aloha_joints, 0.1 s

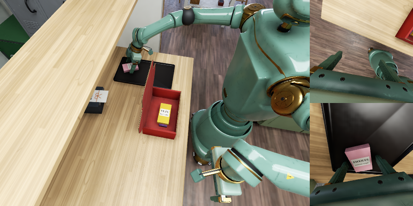R joints 90 24 -84 61 94 -77 -139, 706 -168 21, 34 11 -93, -33 95 -1, 82. L joints 29 117 -17 120 142 -94 47, 365 456 192, 0 0 -100, 0 -100 0, 110. Torso joints 232. Base. Camera 561 532 731, -2 -53 -85, -100 -3 4
[0.508, 2.049, -0.304, 2.087, 2.471, -1.633, 0.821, 1.00, 1.568, 0.418, -1.469, 1.067, 1.633, -1.336, -2.418, 0.75, 0.232, 0.000, 0.000, 0.000]

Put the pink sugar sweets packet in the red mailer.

[0.509, 2.049, -0.304, 2.087, 2.471, -1.632, 0.821, 1.00, 1.567, 0.426, -1.471, 1.085, 1.621, -1.329, -2.408, 0.38, 0.232, 0.000, 0.000, 0.000]
